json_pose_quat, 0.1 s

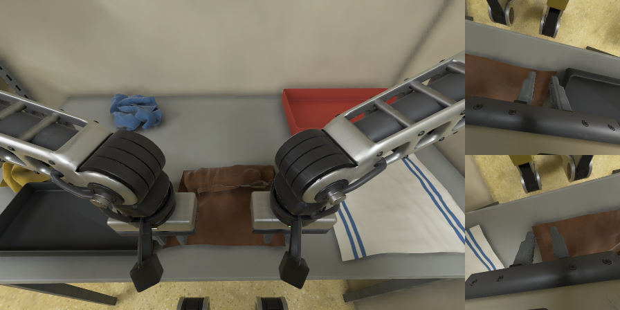R 247 -84 46, 0 0 -100, 0 100 0, 28. L 244 109 47, 0 0 -100, -1 100 0, 26. Base. Head 0 49. Camera 118 0 418, 66 0 -75, 0 -100 0
{"right": {"position": [0.247, -0.084, 0.046], "rotation": [0.001, -0.001, 1.000, 0.000], "gripper": 0.028}, "left": {"position": [0.244, 0.109, 0.047], "rotation": [0.000, 0.003, -1.000, 0.002], "gripper": 0.026}, "base": [0.000, 0.000, 0.000], "head": [-0.001, 0.850]}

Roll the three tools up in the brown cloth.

{"right": {"position": [0.247, -0.084, 0.044]}, "left": {"position": [0.244, 0.109, 0.045]}, "head": [-0.001, 0.853]}
